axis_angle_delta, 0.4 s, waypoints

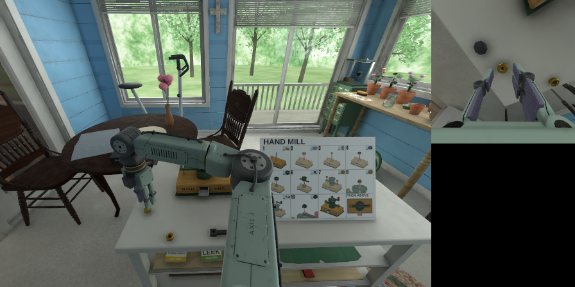R 649 317 63, 0 0 -100, -34 -94 0, 38. Base. Camera 246 11 551, 86 10 -50, 12 -99 0

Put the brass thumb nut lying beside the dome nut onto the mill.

position: -0.2 0.3 -4.2; rotation: 0.78 -0.39 0.49 0.4
